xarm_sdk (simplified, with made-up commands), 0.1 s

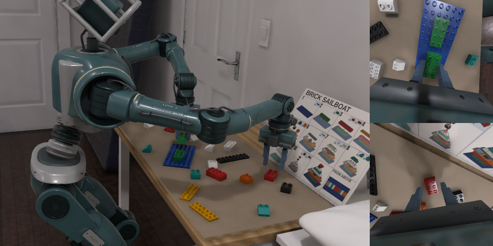R 598 -241 64, 0 1 -100, 69 -72 -1, 46. L 352 11 78, 0 1 -100, -92 40 0, 31. Base. Camera -66 -1416 650, 27 91 -33, 96 -27 5
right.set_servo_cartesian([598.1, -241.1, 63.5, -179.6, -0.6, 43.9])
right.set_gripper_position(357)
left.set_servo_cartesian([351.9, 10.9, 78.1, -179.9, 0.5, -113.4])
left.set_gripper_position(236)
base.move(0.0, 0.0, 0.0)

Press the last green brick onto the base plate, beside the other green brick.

right.set_servo_cartesian([598.2, -240.8, 63.5, -179.6, -0.6, 43.9])
left.set_servo_cartesian([347.9, 4.0, 72.1, -179.9, -0.1, -113.9])
left.set_gripper_position(159)
